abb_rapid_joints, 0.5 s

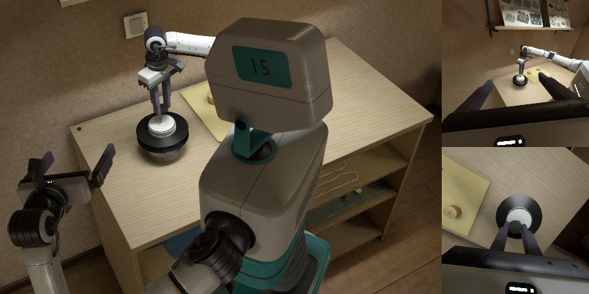R joints 82 49 -68 86 -97 105 -131, 517 -313 1005, 1 0 -100, 25 97 0, 35. L joints 52 56 7 116 -61 85 2, 389 197 1315, 35 -89 -30, -89 -42 18, 128. Torso joints 386. Base. Camera -222 757 2114, 31 -63 -71, -90 -44 -1
T_ROB_R: MoveAbsJ [81.9,49.0,-68.0,86.1,-97.1,105.0,-130.7], vmax, fine, tool0;
T_ROB_R: g_MoveTo 34.8;
T_ROB_L: MoveAbsJ [52.2,55.6,6.7,115.6,-61.4,84.8,2.0], vmax, fine, tool0;
T_ROB_L: g_MoveTo 128.0;
Set_torso [385.7];
Set_base [0.0,0.0,0.0];

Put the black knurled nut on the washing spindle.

T_ROB_R: MoveAbsJ [80.6,47.9,-68.6,86.9,-97.4,103.5,-136.3], vmax, fine, tool0;
T_ROB_R: g_MoveTo 24.1;
Set_base [-0.1,-0.1,0.0];
